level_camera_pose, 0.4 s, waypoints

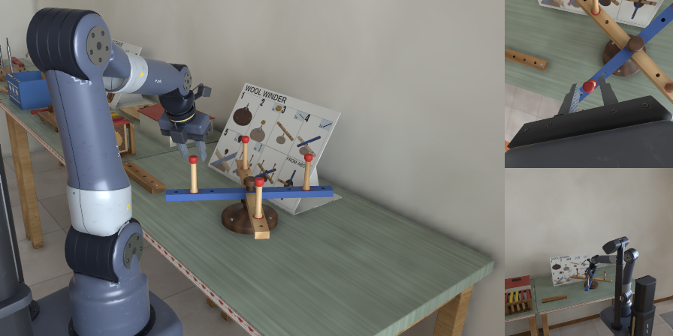R -132 434 1136, 15 90 41, 94 0 -35, 38. Base. Camera 625, 1 38 92, 100 -3 0
R467608534515590541594500465038 B500500500

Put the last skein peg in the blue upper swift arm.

R465593528514590541594501466070 B501501500
